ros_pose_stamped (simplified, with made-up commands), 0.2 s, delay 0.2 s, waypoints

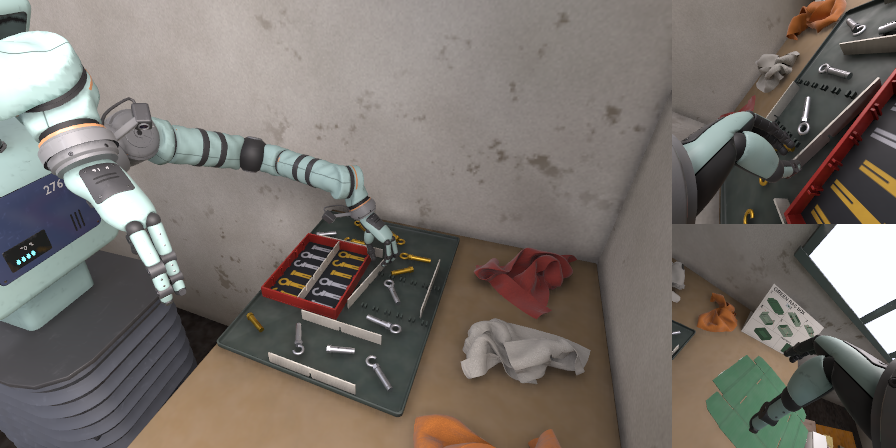R 437 -98 1183, 0 0 -100, 89 -45 0, 81, tips 13 -10 103, 18 89 104, 3 90 105. L 561 386 847, 0 0 -100, -97 25 0, 17, tips 13 -25 104, 20 -54 105, 5 -54 105. Camera 734 -326 1439, -30 77 -56, 94 34 -4
right_pose: {position: {x: 0.4366, y: -0.0976, z: 1.1830}, orientation: {x: 0.852, y: 0.523, z: 0.000, w: 0.001}}
right_gripper: {position: 0.0806}
right_thumb: {thumb_x: 0.0126, thumb_y: -0.0103, thumb_z: 0.1033}
right_index: {index_x: 0.0178, index_y: 0.0890, index_z: 0.1043}
right_middle: {middle_x: 0.0034, middle_y: 0.0896, middle_z: 0.1053}
left_pose: {position: {x: 0.5607, y: 0.3860, z: 0.8466}, orientation: {x: -0.613, y: 0.790, z: 0.001, w: 0.002}}
left_gripper: {position: 0.0168}
left_thumb: {thumb_x: 0.0125, thumb_y: -0.0247, thumb_z: 0.1044}
left_index: {index_x: 0.0197, index_y: -0.0540, index_z: 0.1054}
left_middle: {middle_x: 0.0050, middle_y: -0.0540, middle_z: 0.1053}

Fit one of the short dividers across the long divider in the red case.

right_pose: {position: {x: 0.4360, y: -0.0975, z: 1.1832}, orientation: {x: 0.851, y: 0.525, z: 0.001, w: -0.001}}
left_pose: {position: {x: 0.5613, y: 0.3847, z: 0.8313}, orientation: {x: -0.613, y: 0.790, z: 0.001, w: 0.002}}
left_gripper: {position: 0.0161}
left_thumb: {thumb_x: 0.0125, thumb_y: -0.0245, thumb_z: 0.1044}
left_index: {index_x: 0.0196, index_y: -0.0532, index_z: 0.1053}
left_middle: {middle_x: 0.0050, middle_y: -0.0534, middle_z: 0.1045}
